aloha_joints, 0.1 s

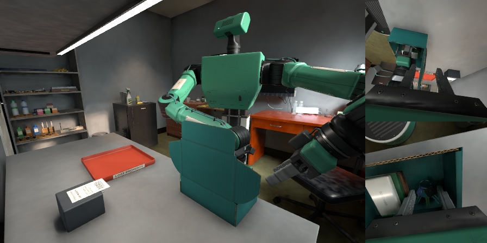R joints 68 -6 -92 63 70 -81 86, 575 149 43, -1 -1 -100, 26 96 -1, 49. L joints 76 43 -77 64 120 -84 -87, 691 270 216, -16 -63 -76, 97 -25 0, 44. Torso joints 689. Base. Camera 1099 256 429, -84 -48 -23, -49 87 -2
[1.319, 0.752, -1.353, 1.125, 2.088, -1.473, -1.521, 0.40, 1.187, -0.100, -1.600, 1.107, 1.228, -1.419, 1.505, 0.45, 0.689, 0.000, 0.000, 0.000]

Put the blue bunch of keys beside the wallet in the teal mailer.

[1.318, 0.752, -1.353, 1.125, 2.088, -1.472, -1.522, 0.40, 1.156, -0.111, -1.620, 1.066, 1.206, -1.377, 1.498, 0.58, 0.690, 0.000, 0.000, 0.000]
